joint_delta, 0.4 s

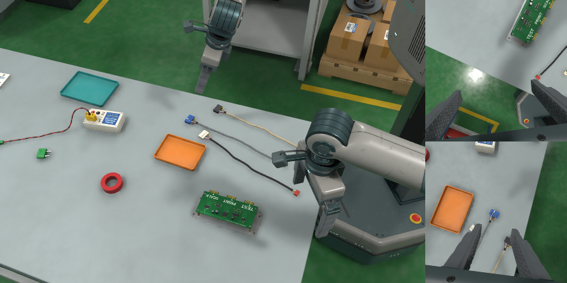R joints 110 14 -112 81 -86 77 -90, 736 -79 185, 27 -14 -95, -44 -90 1, 54. L joints 109 59 -97 97 -80 98 -142, 595 411 223, 0 0 -100, 0 -100 0, 128. Torso joints 693. Camera 873 809 1056, -10 -60 -79, -97 23 -5

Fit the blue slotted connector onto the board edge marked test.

R446417419477384495755494
